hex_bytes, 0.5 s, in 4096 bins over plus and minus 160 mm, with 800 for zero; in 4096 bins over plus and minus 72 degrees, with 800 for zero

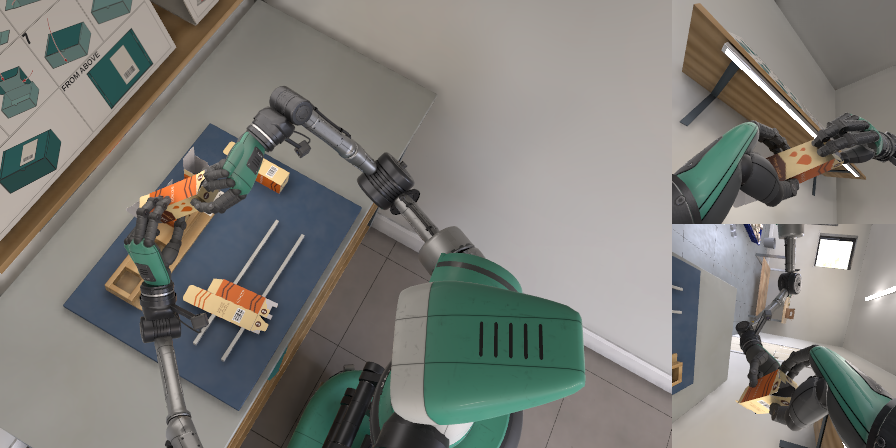R -68 1092 600, -84 52 -13, 9 -10 -99, 38, tips 14 20 124, 24 73 125, 6 72 125, -10 43 56, -22 42 51. L -119 1128 578, 28 -19 94, 57 82 -1, 37, tips 15 -20 124, 23 -73 126, 6 -72 125, -10 -41 57, -22 -41 52. Base. Camera 2336, 14 88 45, 99 -16 0

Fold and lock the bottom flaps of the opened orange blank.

8008008008008008009647F67668198038518097FA84F810800800800800800800800800800800800800C488017DB7FE80280A7FF80580B7FF7FF7DE7EE7FC7F47F6800800800
